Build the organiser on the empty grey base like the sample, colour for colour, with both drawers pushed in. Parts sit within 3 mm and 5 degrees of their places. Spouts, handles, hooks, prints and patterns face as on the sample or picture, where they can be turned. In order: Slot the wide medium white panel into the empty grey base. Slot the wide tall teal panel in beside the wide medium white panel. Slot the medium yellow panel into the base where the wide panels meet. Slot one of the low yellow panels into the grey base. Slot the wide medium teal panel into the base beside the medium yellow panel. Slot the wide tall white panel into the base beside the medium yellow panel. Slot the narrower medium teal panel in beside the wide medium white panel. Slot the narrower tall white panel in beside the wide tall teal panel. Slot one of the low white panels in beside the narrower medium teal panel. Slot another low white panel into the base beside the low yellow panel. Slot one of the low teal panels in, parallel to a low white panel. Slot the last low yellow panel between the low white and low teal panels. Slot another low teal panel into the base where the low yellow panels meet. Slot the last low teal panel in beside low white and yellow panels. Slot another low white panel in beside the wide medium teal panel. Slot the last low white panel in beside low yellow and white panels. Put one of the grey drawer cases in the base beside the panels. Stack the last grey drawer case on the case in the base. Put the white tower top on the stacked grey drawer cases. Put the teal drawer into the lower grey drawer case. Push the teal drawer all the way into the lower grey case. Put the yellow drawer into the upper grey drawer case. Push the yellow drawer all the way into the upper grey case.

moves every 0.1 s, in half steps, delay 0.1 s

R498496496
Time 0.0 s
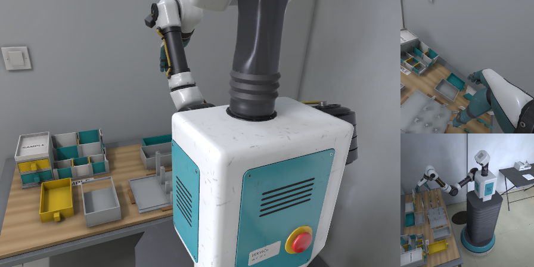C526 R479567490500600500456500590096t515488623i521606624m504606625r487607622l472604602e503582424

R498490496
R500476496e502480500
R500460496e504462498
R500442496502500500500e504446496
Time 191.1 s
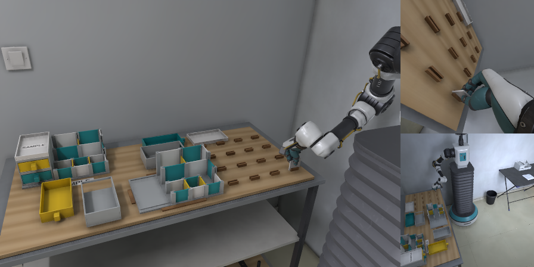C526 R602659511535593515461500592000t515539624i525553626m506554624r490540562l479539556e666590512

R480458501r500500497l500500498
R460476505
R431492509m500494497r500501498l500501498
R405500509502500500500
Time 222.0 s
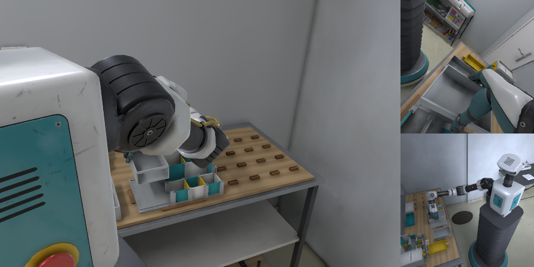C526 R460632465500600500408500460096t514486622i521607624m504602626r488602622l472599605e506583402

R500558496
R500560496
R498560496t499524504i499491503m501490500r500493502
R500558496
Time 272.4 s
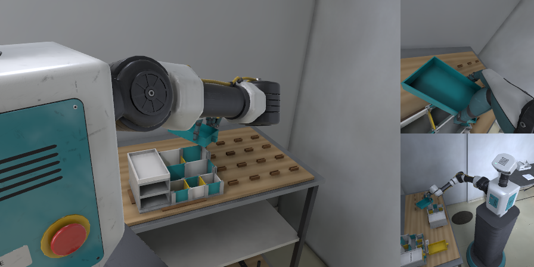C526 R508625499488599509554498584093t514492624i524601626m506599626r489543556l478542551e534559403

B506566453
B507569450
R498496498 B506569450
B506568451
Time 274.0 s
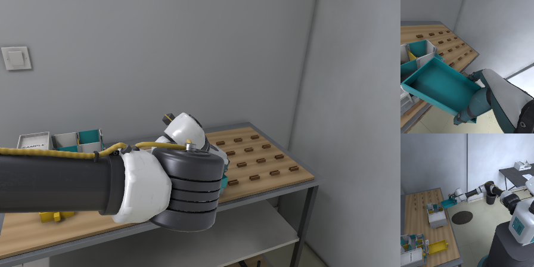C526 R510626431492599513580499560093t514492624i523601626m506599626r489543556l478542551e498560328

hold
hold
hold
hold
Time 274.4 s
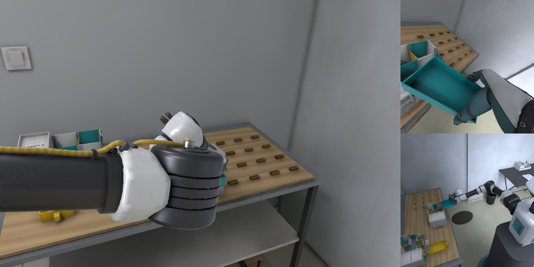C526 R509625430492599513579498561093t514492624i523601626m506599626r489543556l478542551e498559328

R515510491
R527524484500502500500
R530542472500506500500
R519554463502506502500
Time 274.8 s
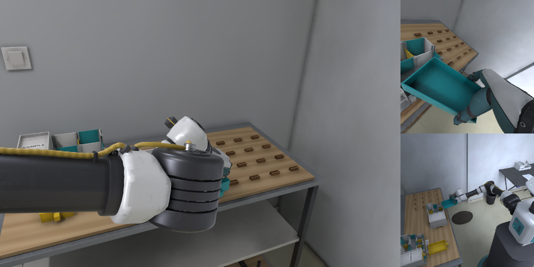C526 R513629429492599513580499560093t514492624i523601626m506599626r489543556l478542551e498560328

R499564454502508502500
R478568446502508502500
R454570440502510502500
R440568437502510502500
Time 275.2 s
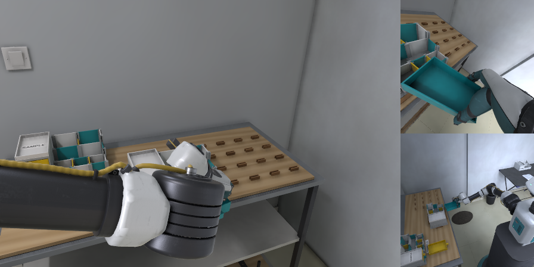C526 R512642420492599514583499556093t514492624i523601626m506599626r489543556l478542551e498566323

R428564443502510502500
R421562450502508502500
R416558464502508502500
R421550480502506502500
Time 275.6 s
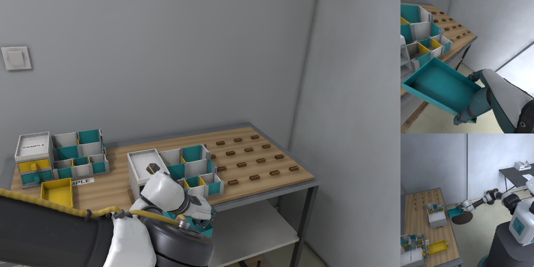C526 R499655410491598516586500550093t514492624i523601626m506599626r489543556l478542551e494579314

R436540499502506502500
R455526509
R477512510
hold
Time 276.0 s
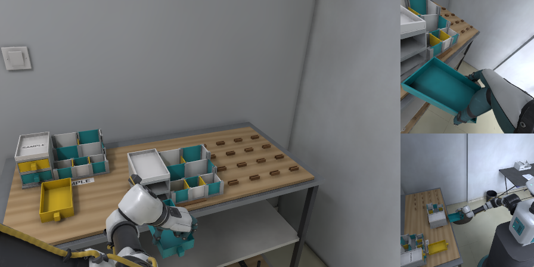C526 R487663409491598517588500547093t514492624i523601626m506599626r489543556l478542551e482595310

hold
hold
R496494502504500502500
R493492508508500505500
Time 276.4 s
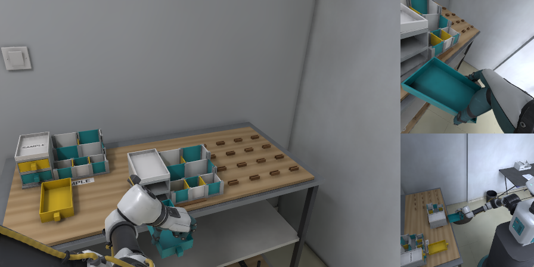C526 R487663410491598517588500547093t514492624i523601626m506599626r489543556l478542551e480597311

R493492510510502505500
R495494508510502505500
R496496504
hold
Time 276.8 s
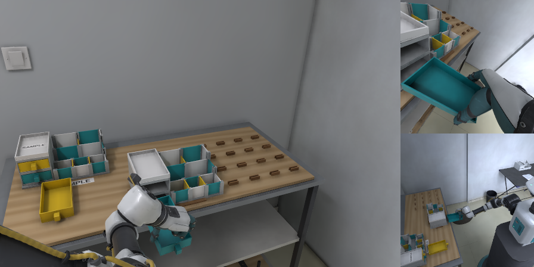C526 R486663411488597523589500546093t514492624i523601626m506599626r489543556l478542551e481596310

hold
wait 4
R496502506502500498500t501515503i499491502m501490500
R495508510
R493508514502500498500
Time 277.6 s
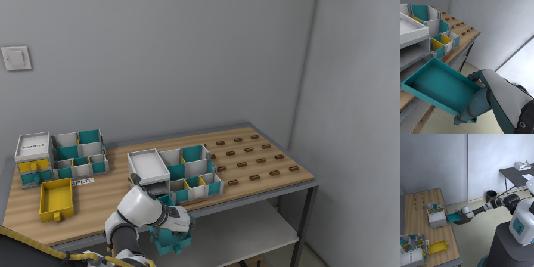C526 R486663412488596523588500547093t514492624i523601626m506599626r489543556l478542551e480597310

R493502514
R491496513
R493496512
R495498510
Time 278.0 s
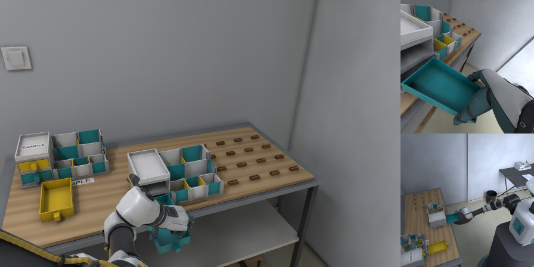C526 R485664414489596524588499547093t514492624i523600626m506598626r489543556l478542551e477600312

R498500506
R502502504
R504504504
R504502504498500500500
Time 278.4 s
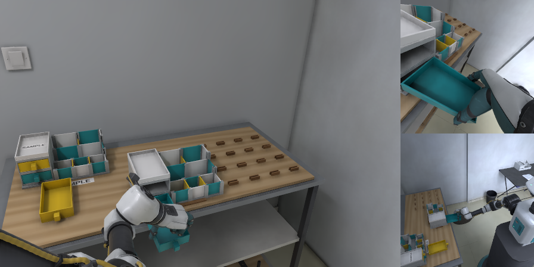C526 R485665416489596524588499547093t514492624i523600626m506598626r489543556l478542551e475601313

R500496502496502498500
R494488502492504495500
R488480503488506493500
R483474507484508493500
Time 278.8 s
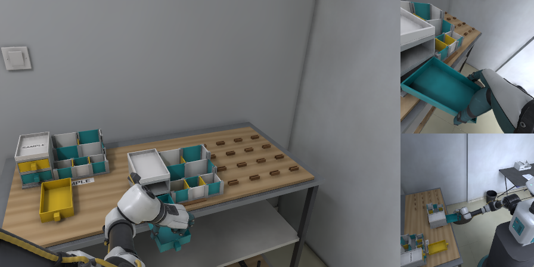C526 R485665417490597522589499546093t514491624i524600626m506598626r489543556l478542551e474601315

R483474507482510493500
R483474507484510493500
R484478505486508493500
R490484503490504495500
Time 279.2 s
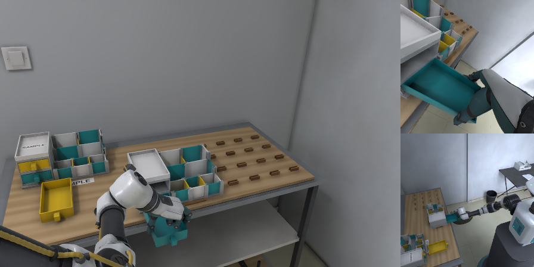C526 R483661417496599512591499540093t514491624i524600626m506598626r489543556l478542551e468603321

hold
hold
R498496498
hold
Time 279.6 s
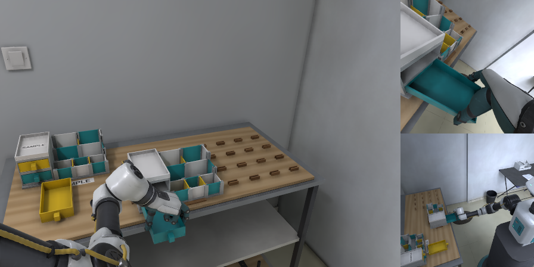C526 R482659418498600507592499539093t514491624i524600626m506598626r489543556l478542551e466604323

hold
R491496513
R484496531
R477496544
R476496548
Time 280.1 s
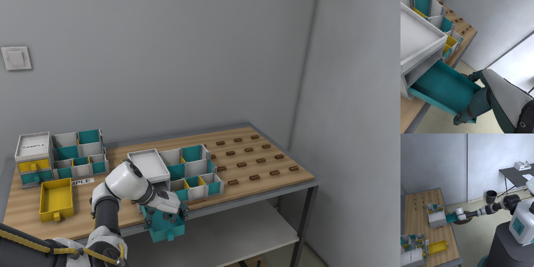C526 R481659420498600508592499539093t514491624i524600626m506598626r489543556l478542551e463605326

R474496548
R476494548
R476494546
R478496547
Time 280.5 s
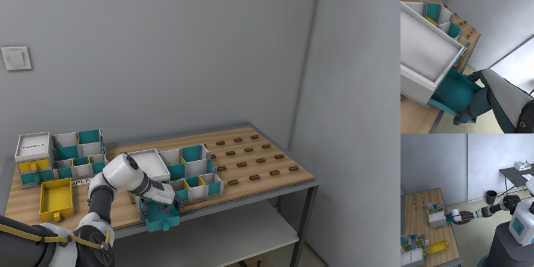C526 R476659430498600507592499539093t515491624i524600626m506598626r489543556l478542551e454605335

R481496541
R484496531
R491494515t501516503m499490501
R496494506
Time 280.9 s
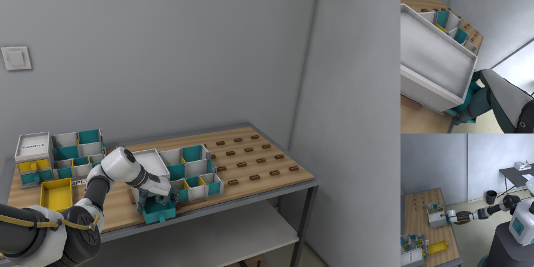C526 R473659438498600507592499539093t515491624i523600626m506598626r489543556l478542551e446602344

R498496498
hold
hold
hold
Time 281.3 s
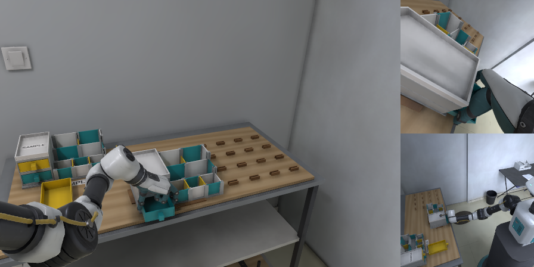C526 R472659439498600507592499539093t515492624i523600626m505598626r489543556l478542551e445602345

hold
R498494496
Rt499516503i500491502
hold
R500496496
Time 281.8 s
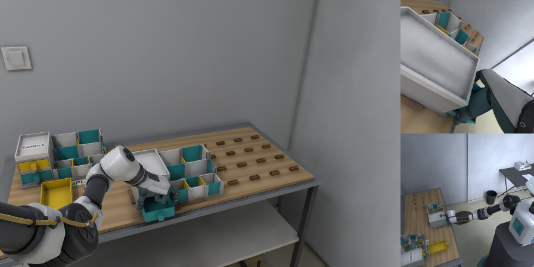C526 R472659439498600507592499539093t515492624i523600626m505598626r489543556l478542551e445602344

hold
hold
Rt500508502i500496501m500495500
Rt501500500i500501500m499500500
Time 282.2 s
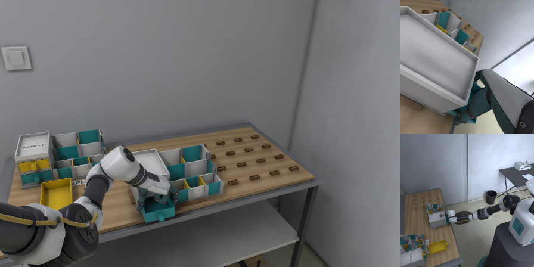C526 R472659439498600508592499539093t514491624i523600626m505598626r489543556l478542551e445602344

Rt500498499i500502499m500502500
Rt500497499i500503499m500504500
hold
hold
hold
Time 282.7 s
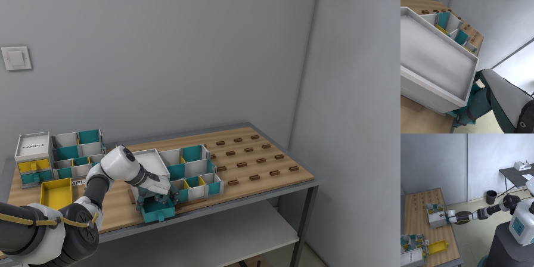C526 R473659439498600508592499539096t515487623i523602625m505602626r489543556l478542551e445602344

hold
Ri500502499
hold
Ri500503499
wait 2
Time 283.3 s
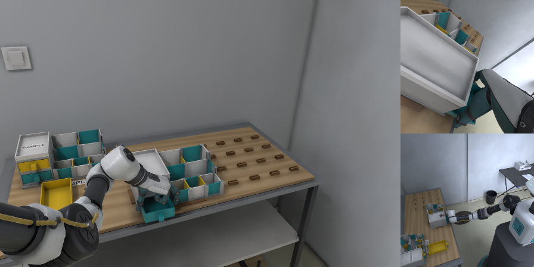C526 R472659439498600508592499539096t514487623i523603625m505602626r489543556l478542551e445602344

hold
Ri501500500
Ri500499500
hold
Ri500501500
hold
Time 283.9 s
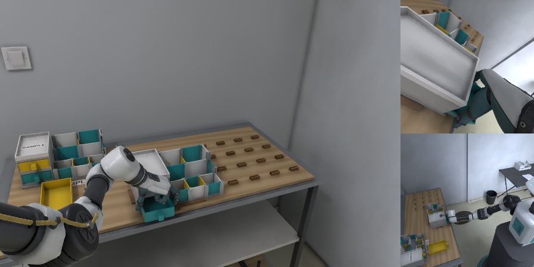C526 R473659439498600508592499539096t515487623i523602626m505602626r489543556l478542551e445602344

hold
Ri500502499
hold
Ri500502499
R498496498i500503499
hold
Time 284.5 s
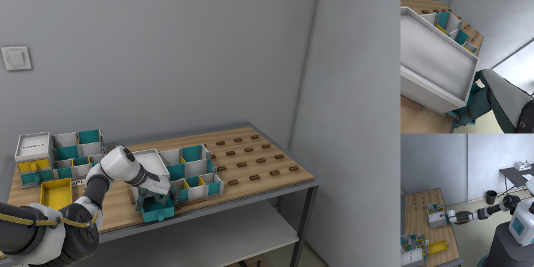C526 R472659439498600508592499539096t515487623i523603625m505602626r489543556l478542551e445602344

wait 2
Ri500501500
hold
Rm500502500r500499502l500499501
Rm501503499r500498503l500499503
Ri500501500m501503499r501497505l501498506
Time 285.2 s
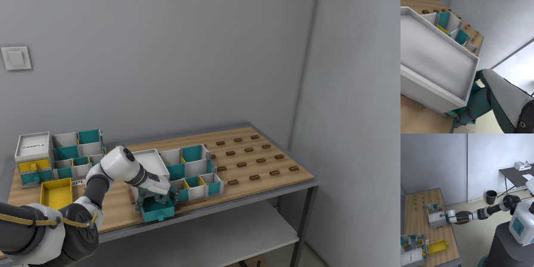C526 R472659439498600508592499539096t515487623i523604625m505603626r489543557l478541551e445602344

R498492496r500499506l501500504
R498484496l501500503
R501482486498500498500t501501500r500501503l500500502
R508486473r500500502
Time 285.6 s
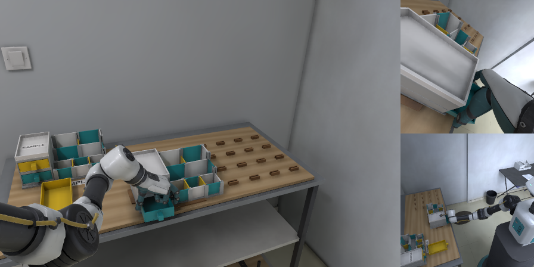C526 R472659438498600508592499539096t514487623i523604625m506606625r490541563l478540556e445602344

R518492451496500498500r500500502l500500502
R527494434494500500500m500501500
R528496426492500499500
R527498428492500497500r500499501l501499501
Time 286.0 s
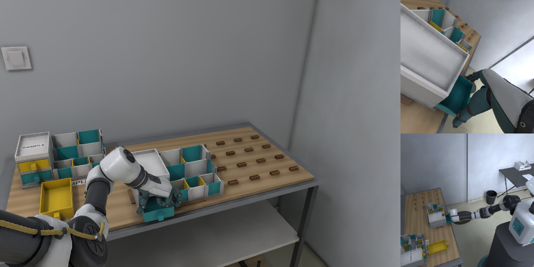C526 R475657431499600505592499539096t515488623i523604625m506606625r490541565l478540558e452604337

R513500439494500498500
R494502451496500500500
R471506462
R450512468498498500500
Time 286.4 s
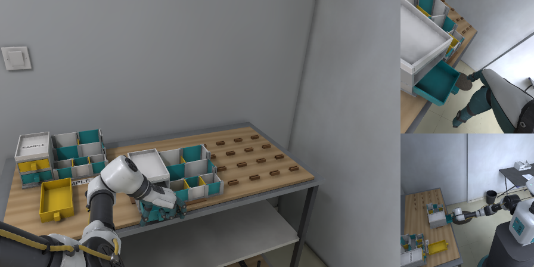C526 R478658419500600501592499539096t515488623i523604625m506606625r490540566l479539559e461605327

R444514474
R449512480
R467508488
R484502493
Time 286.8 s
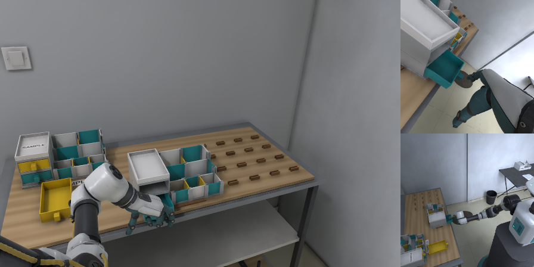C526 R469660413500600501592499540096t515488623i523604625m506606625r490540566l479539559e457609322

R496498498
hold
hold
hold
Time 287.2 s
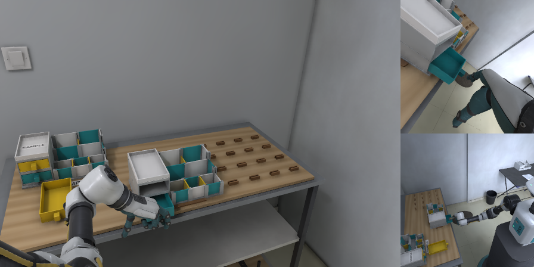C526 R468661413500600501592500540096t515488623i523604625m506606625r490540566l479539559e455610321

hold
R498496500
R498496502
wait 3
R489498511500502500500
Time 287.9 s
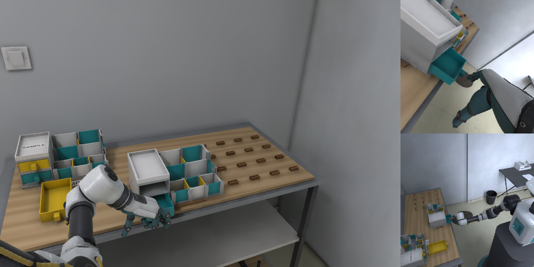C526 R467661413500600501592500540096t515488623i523604625m506606625r490540566l479539559e455610322

R482498527
R475496542
R474496548
R474496552i501502499
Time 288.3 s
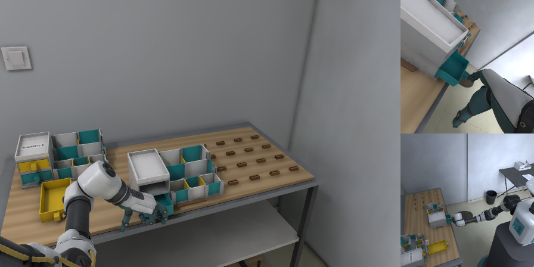C526 R464661419500600500592500539096t515488623i523604625m506606625r490540566l479539559e450610326

R476498550
R481496545
R483496535
R488496523500500500500
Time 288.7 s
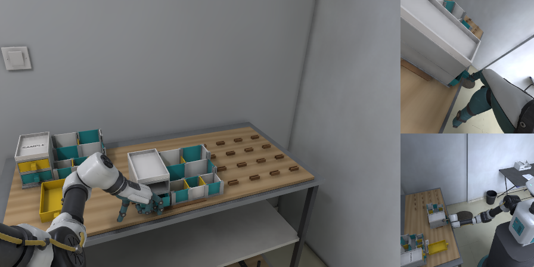C526 R460661428500600500592500539096t515488623i523602625m506606625r490540566l479539559e442608336

R491496515
R495496508
hold
hold
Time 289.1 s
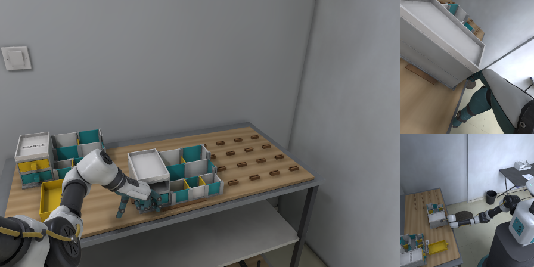C526 R459661431500600500592500539096t516488623i523602626m506606625r490540566l479539559e438606340

R498496498
hold
R503494488
R510490471
R507486462
R494482467500502500500
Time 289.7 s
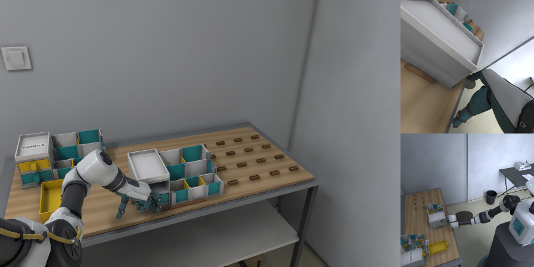C526 R460661430500600500592500539096t516488623i523602626m506606625r490540566l479539559e440607338

R467484480500504500500
R435492483500506500500
R410496491500508500500
R400492503500510500500
